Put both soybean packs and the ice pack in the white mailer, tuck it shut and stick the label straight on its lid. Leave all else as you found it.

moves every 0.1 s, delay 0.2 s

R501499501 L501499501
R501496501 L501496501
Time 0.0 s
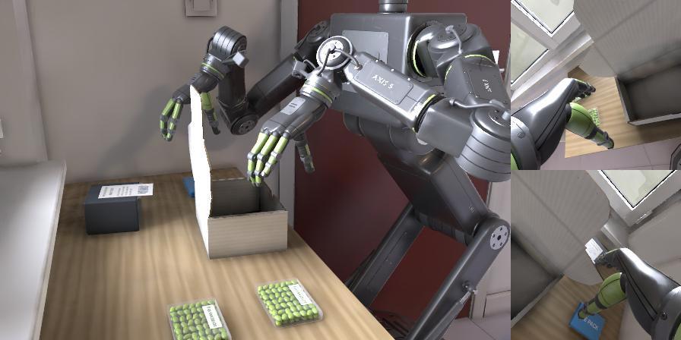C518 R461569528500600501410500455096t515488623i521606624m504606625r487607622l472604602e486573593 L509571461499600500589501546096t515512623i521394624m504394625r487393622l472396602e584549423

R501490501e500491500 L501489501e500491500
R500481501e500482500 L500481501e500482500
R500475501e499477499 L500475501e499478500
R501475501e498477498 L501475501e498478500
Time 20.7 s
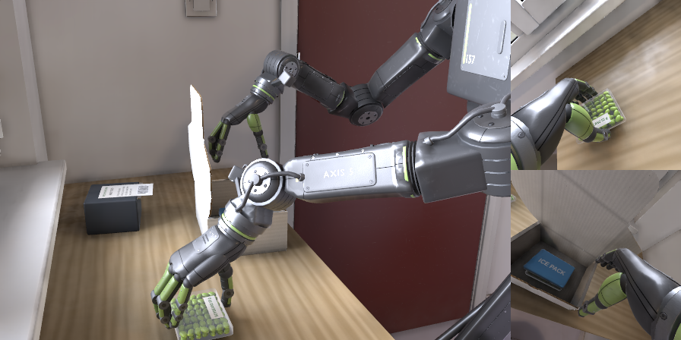C518 R490580524501599488403498474096t515491624i521603625m504602625r487603622l473601604e572562576 L475604411497600509595501530074t516497624i521408626m504408625r487408621l472412610e569538383

R530499539492488505500 L519474527
R531499537491487505500 L525481535500501499500
R528499532492488505500 L528485539
R524499527493489505500 L528486540500501500500e497500503
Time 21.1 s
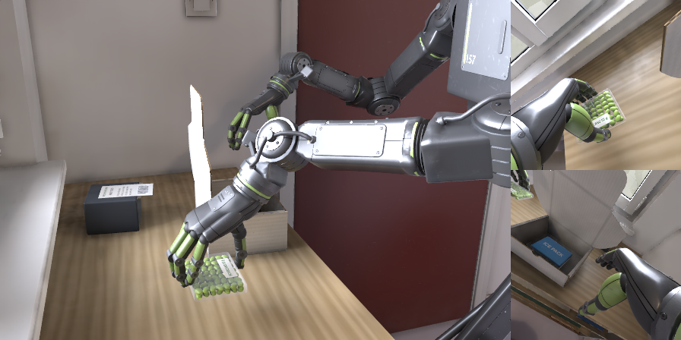C518 R502579541496597476410486458096t515492624i521603625m504602625r487603622l473601604e591558594 L482593422497600509595500530074t516497624i521408626m504408625r487408621l472412610e571536380

R517499518495492503500 L528488541501501500500e495500505
R510499511497496502500 L527488541
R505499504 L521490541500502499500
R502499501500499500500 L514492543
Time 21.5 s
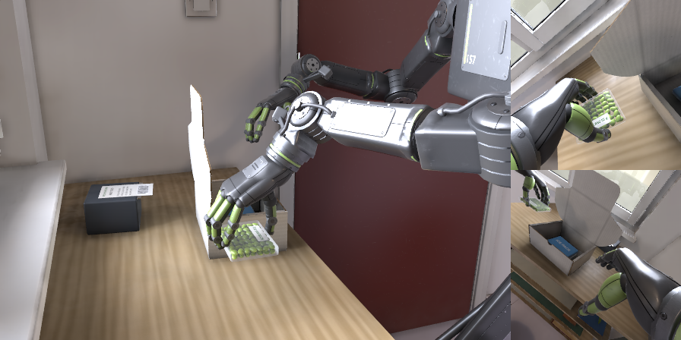C518 R509579550494594468417477449096t515492624i521603625m504602625r487603622l473601604e602555600 L494588440496599510596501529074t516497624i521408626m504408625r487408621l472412610e569537382

L505494545500502500500
L497496548500502500500e479502536
L491498548e478500541
L488498548500502500500e480500544
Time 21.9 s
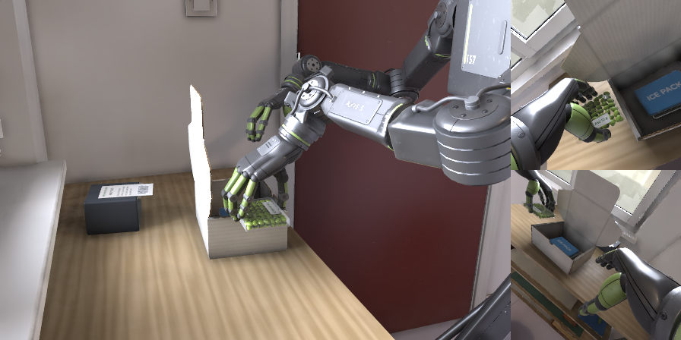C518 R509579550494594468418477448096t515492624i521603625m504602625r487603622l473601604e602555600 L497586461497599510597500526074t516497624i521408626m504408625r487408621l472412610e561539395

L488499549e484500546
L489498548501502501500e486498547
L490498543e490497543
L491498536500501500500e493496538
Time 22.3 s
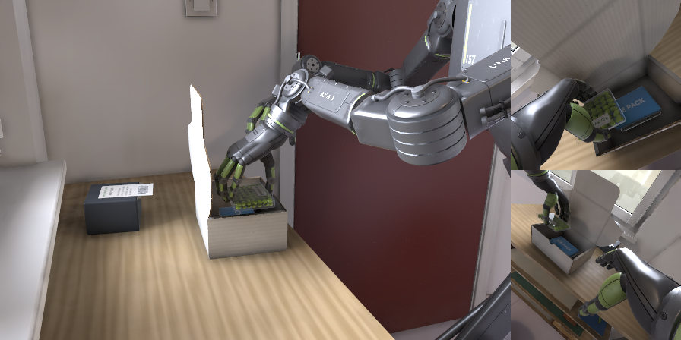C518 R509579550494594468418477448096t515492624i521603625m504602625r487603622l473601604e602555600 L491585483498599510597500523074t516497624i521408626m504408625r487408621l472412610e554538415

L494498525500501500500
L497499515
L499498506
hold
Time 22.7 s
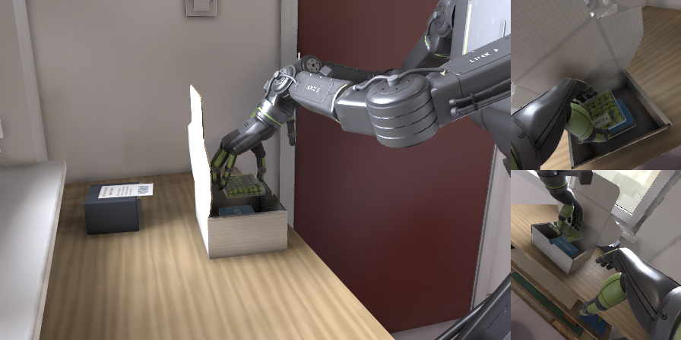C518 R509579550494594468418477448096t515492624i521603625m504602625r487603622l473601604e602555600 L488586495498600510598500522074t516497624i521408626m504408625r487408621l472412610e552537428

hold
hold
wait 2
R502499498 L501499498
L501499497
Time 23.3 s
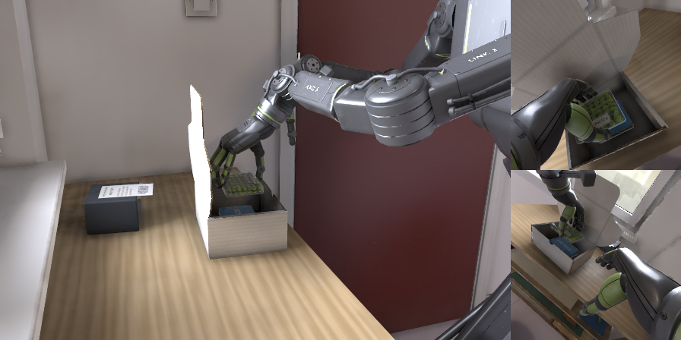C518 R509579550494594468418477448096t515492624i521603625m504602625r487603622l473601604e602555600 L488585496498599510597500522074t516497624i521408626m504408625r487408621l472412610e552537428

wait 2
R501498499
hold
L501501499
L501507499
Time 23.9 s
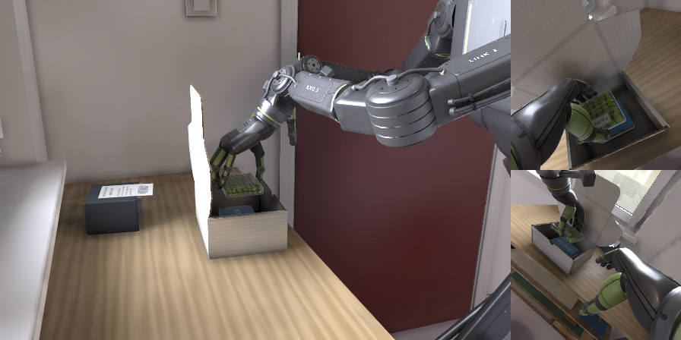C518 R510579550494594468418477448096t515492624i521603625m504602625r487603622l473601604e602555600 L488585495498599510597500522074t516497624i521408626m504408625r487408621l472412610e552537428

L502515499
L502524500
L501528500t499488500i499507500r501503500
L501525499
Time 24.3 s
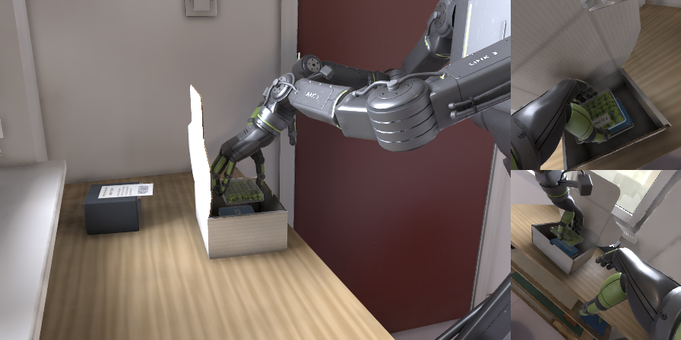C518 R510579550494594468418477448096t515492624i521603625m504602625r487603622l473601604e602555600 L488592495498599510597500522074t516497624i521408626m504408625r487408621l472412610e553541429

L501518498500499501500
L502510499
L501503499
L501500499
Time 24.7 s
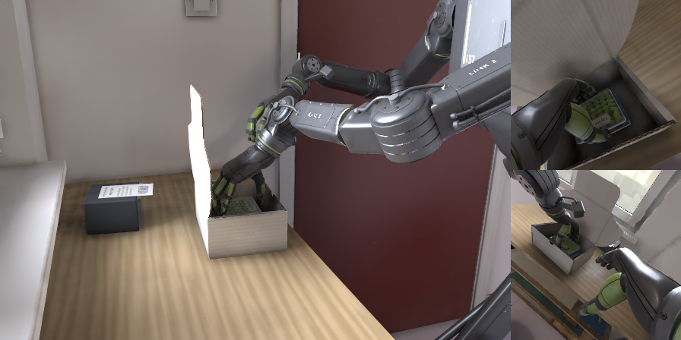C518 R510579550494594468418477448096t515492624i521603625m504602625r487603622l473601604e602555600 L488601495497599510597500523074t515497624i521408625m504408625r488408621l472412610e555545431

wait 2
Lt500494500i500503500m500502500r500501500
Lt500501500i500501500m500501500r500501500
Lt500502500i500498500m500498500r500498500l500498499
Lt500504500i500496500m500495500r500495500l500496499
Lt500510500i500490500m500489500r500490500l500492497
Lt500510500i500494501m500492500l499487495
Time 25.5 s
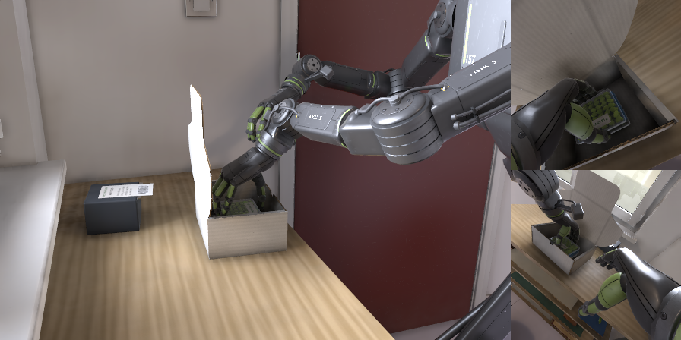C518 R510579550494594468418477448096t515492624i521603625m504602625r487603622l473601604e602555600 L488602495497599510597500523079t515500624i521406625m504406625r488406621l473412610e555545431

Lt500505500i500496500r500494500
Li500499500r500498500l499493497
L501497499l500497498
L501496499
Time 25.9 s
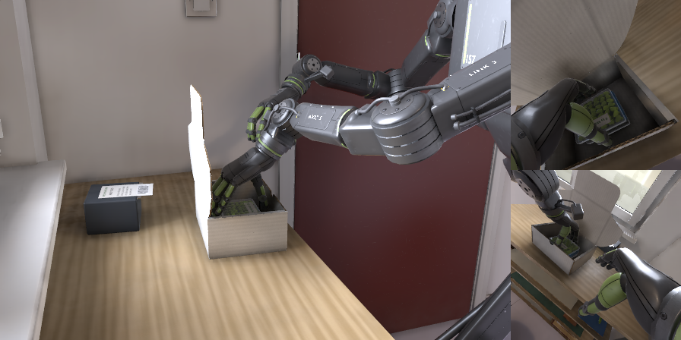C518 R510579550494594468418477448096t515492624i521603625m504602625r487603622l473601604e602555600 L488602495497599510597500523096t515509624i521399626m504398626r488397621l472400605e555545431

L501493499e497494500
L501488500l500499500
L501479499
L503471498500501500500
